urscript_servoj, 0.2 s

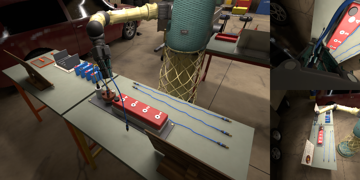R joints 89 50 99 84 95 66 138, 934 -267 387, 37 39 -84, -91 31 -26, 5. Torso joints 823. Camera 1478 140 815, -71 -33 -63, -40 92 -4
servoj([1.5489, 0.8669, 1.7261, 1.4698, 1.6648, 1.1486, 2.4116])
rq_move(243)
set_torso([0.823])

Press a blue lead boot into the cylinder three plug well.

rq_move(255)
